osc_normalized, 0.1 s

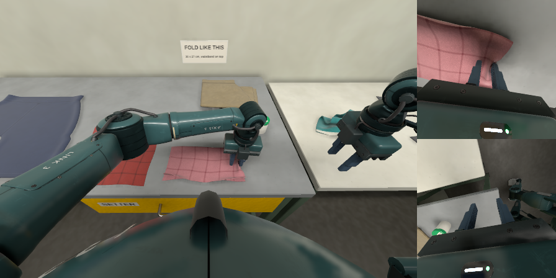R 359 -352 973, 1 0 -100, -100 -1 -1, 44. L 428 -98 854, 0 6 -100, -6 -100 -6, 23. Base. Head 0 48. Camera 107 0 1332, 67 0 -74, 0 -100 0

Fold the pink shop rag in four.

[0.000, 0.000, 0.000, 0.000, 0.000, 0.000, 0.20, 0.000, 0.013, 0.000, 0.014, 0.013, -0.002, 0.82, 0.000, 0.000, 0.000, 0.000, 0.000]
